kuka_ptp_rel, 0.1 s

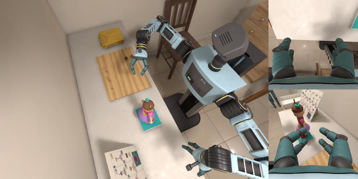R joints 118 84 -92 125 -55 49 -109, 450 -164 299, 47 75 -47, 85 -53 0, 32, tips 19 -24 131, 19 24 131, -19 24 131, -19 -24 131. L joints 123 80 -95 113 -73 113 -54, 377 361 211, 0 0 -100, 0 -100 0, 112, tips 19 66 131, 19 -66 131, -19 -66 131, -19 66 131. Torso joints 580. Base. Camera 635 244 945, -16 -43 -89, -92 39 -2

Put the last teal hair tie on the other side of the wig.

R: PTP_REL {A1 -1.18, A2 5.39, A3 0.07, A4 2.88, A5 -2.84, A6 -0.43, A7 1.15}
R: GRIP(30.7)
